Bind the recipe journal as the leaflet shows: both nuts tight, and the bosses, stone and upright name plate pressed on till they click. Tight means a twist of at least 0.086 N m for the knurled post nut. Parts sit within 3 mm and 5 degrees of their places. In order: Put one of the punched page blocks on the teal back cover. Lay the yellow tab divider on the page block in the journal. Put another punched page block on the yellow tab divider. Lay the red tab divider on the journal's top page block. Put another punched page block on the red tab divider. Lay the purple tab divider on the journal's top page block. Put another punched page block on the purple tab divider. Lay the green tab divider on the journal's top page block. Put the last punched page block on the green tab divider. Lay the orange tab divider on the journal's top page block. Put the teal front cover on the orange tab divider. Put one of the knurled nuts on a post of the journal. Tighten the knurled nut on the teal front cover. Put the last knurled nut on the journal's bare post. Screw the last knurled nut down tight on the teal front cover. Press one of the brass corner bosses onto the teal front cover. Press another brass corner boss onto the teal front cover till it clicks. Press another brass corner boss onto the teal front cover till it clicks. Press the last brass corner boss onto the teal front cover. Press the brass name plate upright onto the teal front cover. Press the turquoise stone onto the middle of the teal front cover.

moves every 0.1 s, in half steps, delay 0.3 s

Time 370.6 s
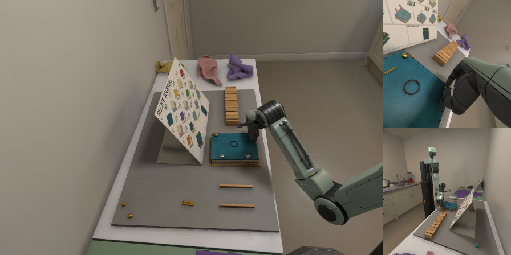C542 R548690446499600504498496600001t522541628i525567631m508553582r487550572e596681356

hold
R500520500t503522489i504479487r500501499
R500512500t502518491i503483490m500500499r499501498
R500502500t502514494i503486493m500500498
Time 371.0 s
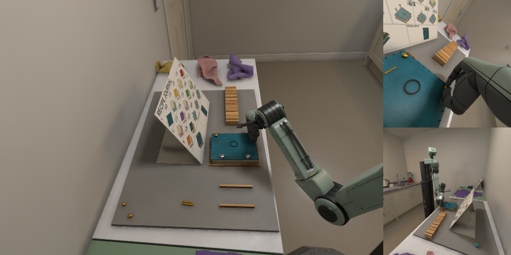C542 R548690446499600504498496600001t522541628i525567631m508553577r487551569e596681356

R500492500t501509496i501490495m500500499
R498486499t500507497i499493496
R498486499t500506497i496495497
Rt502506497i499496497m500500501r500500501
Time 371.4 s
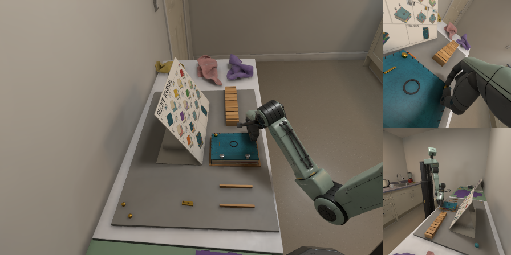C542 R548690446500600504499496600001t523541629i528567631m508554575r486552567e596681357

Rt502505498i499497498m500500502
Rm500499503r501499503
Rt501504498m500499503r501498503
R500498500t501503498i501498499
